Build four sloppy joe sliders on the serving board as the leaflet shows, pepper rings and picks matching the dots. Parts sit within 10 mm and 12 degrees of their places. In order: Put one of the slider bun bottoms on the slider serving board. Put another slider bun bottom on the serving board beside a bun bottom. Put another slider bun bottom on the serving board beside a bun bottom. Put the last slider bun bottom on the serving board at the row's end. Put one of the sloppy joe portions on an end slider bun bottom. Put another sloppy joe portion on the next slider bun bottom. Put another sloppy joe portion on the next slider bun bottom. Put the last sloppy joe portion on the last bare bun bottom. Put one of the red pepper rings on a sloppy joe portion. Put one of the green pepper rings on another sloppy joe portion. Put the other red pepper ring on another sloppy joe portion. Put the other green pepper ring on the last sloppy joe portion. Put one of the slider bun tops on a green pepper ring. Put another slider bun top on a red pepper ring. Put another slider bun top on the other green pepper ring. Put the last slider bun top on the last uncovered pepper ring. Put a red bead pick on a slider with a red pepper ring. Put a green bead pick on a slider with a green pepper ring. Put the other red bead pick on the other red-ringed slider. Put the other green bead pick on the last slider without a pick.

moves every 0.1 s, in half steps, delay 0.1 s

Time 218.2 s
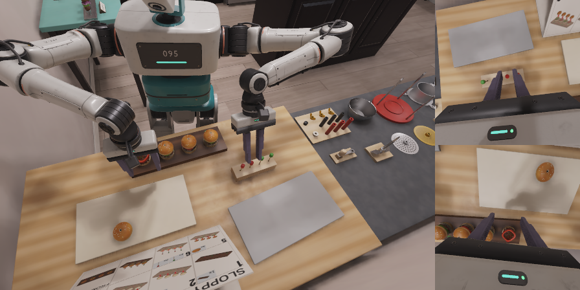C557 R445659321500600501403500474074e379585356 L536657337514590459406500467029e591585403

R464528399
R464526399
R465526401
R466528402
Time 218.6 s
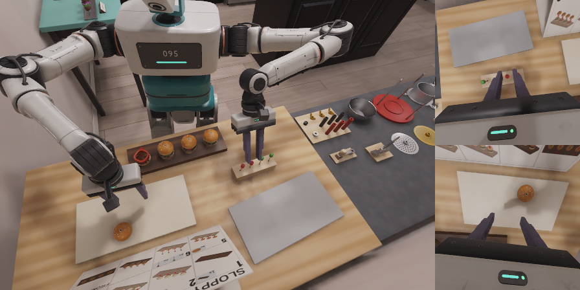C557 R437665299500600501403500474074e385593352 L536657337514590459406500467029e591585403

R470530407
R477526433
R488520460
R497512481
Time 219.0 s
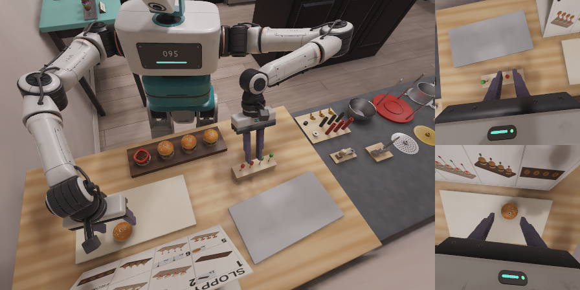C557 R431671284500600501403500474074e395600349 L536657337514590459406500467029e590585403

R500504493
hold
hold
R500514500
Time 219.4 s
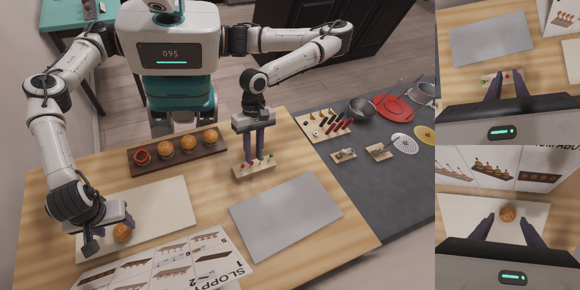C557 R431671283500600500403500474074e396600349 L536657337514590459406500467029e591585403

R499528498
R499540498500502500500
R502542499
R501534502
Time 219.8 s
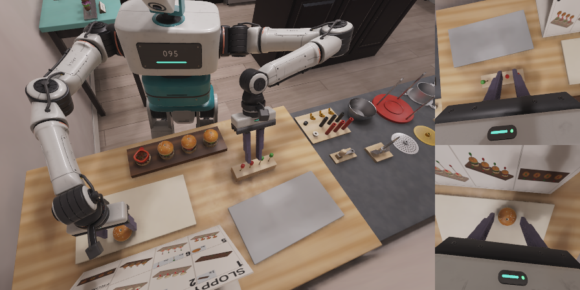C557 R431678283500600500403500475074e396603349 L536657337514590459406500467029e591585403

R500520500
R500508500
hold
R500500500499500498470
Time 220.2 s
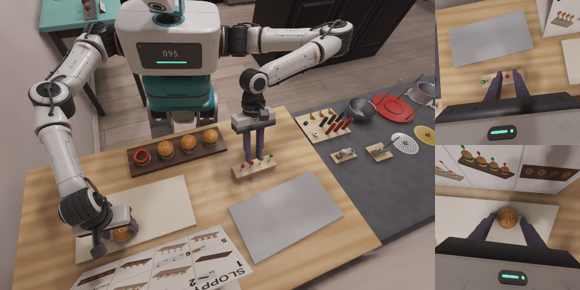C557 R431682283500600500403500475074e396605349 L536657337514590459406500467029e591585403

hold
R500500500500500500500
hold
hold
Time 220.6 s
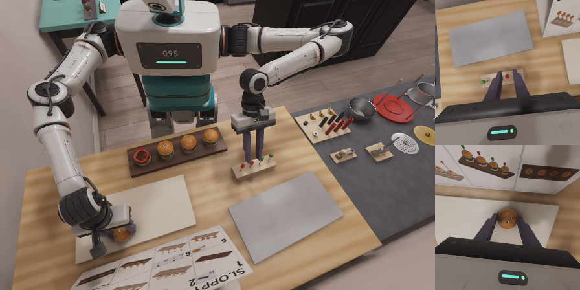C557 R431682283500600500403500475055e395605349 L536657337514590459406500467029e591585403

hold
R500498500
R499488510
R502476525
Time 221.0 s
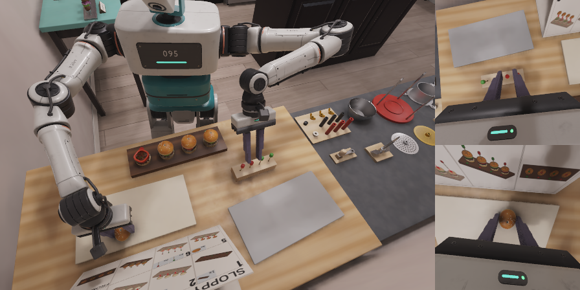C557 R431681284500600500403500475047e394604349 L536657337514590459406500467029e591585403

R503470555e442456514
R506468585e428452519
R507470601e426460525
R507474605e436468526
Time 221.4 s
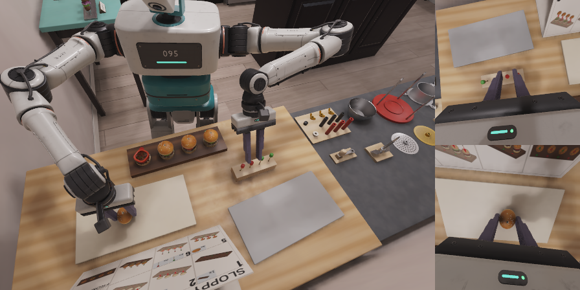C557 R432674301500600499403500475046e380595353 L536657337514590459406500467029e591585403

R509478607e446472526
R509476607e454474525
R509476607e462472525
R509476607
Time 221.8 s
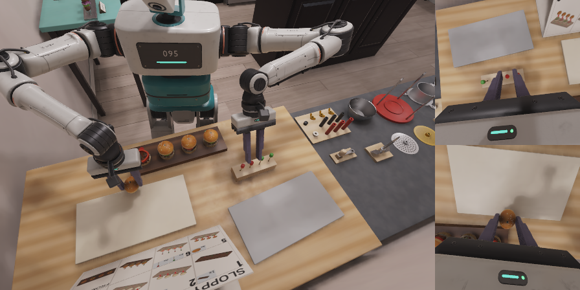C557 R434669324500600499403500475046e369588359 L536657337514590459406500467029e591585403

R507478605
R508482598
R505492573
R504500545
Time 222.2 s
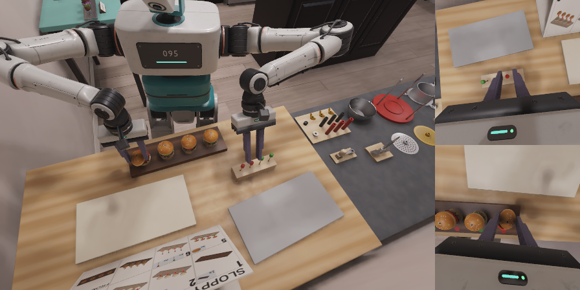C557 R436666344500600499403500475046e364585363 L536657337514590459406500467029e591585403

R503502519
R502500506
hold
hold
L504512502
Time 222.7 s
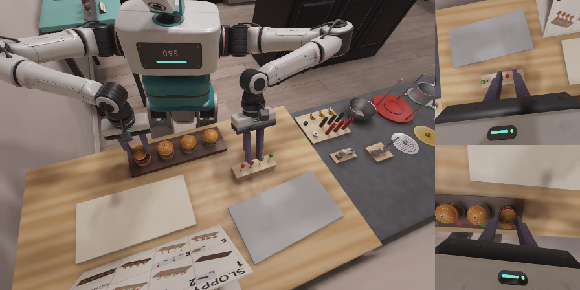C557 R436666347500600500403500475046e364585363 L536657337514590459406500467029e591585403

L509524506
L506534506499500498500
R500502500 L502538503
R500512500500498500500 L501534502
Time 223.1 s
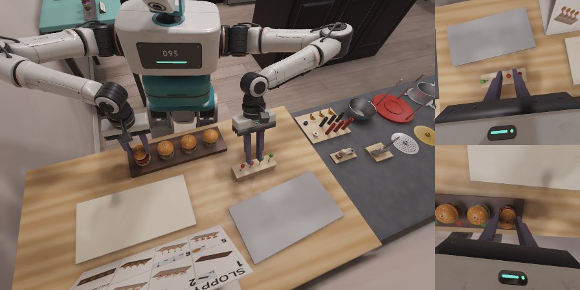C557 R436666347500600500403500475046e364585363 L537663338515590459406500467029e591588403

R500522500e505502497 L501526502
R500518500 L500518500
R500510500 L500510500
L500504500
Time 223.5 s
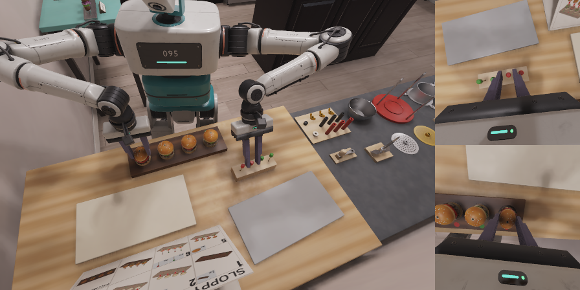C557 R436669347500600500404500474046e364586363 L538668338515590459406500467029e591590402

R500502500
hold
R500500500500500500528 L500500500500500500481
hold
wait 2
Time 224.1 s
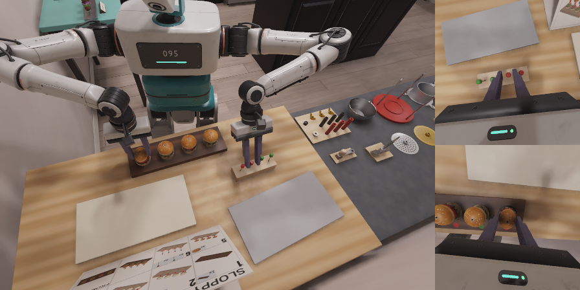C557 R436670347500600500404500474046e364586363 L538668338515590459406500467023e591590402

hold
hold
R500492500 L500492500
R500478500 L500476500
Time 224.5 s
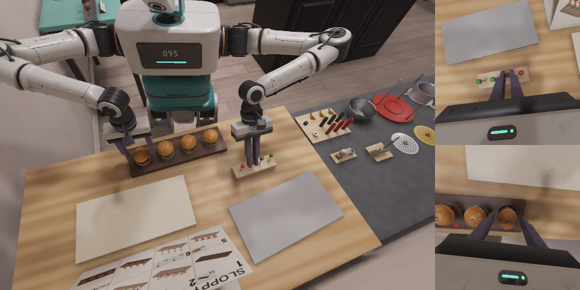C557 R436670347500600500404500474074e364586363 L537668338515590459406500467013e591590402

R497452499 L499452498e501480512
R489426498 L501426497e499470517
R470420494500504500500 L483414499500502500500e490462507
R439434488501508502500 L456420503500504500500e474450486
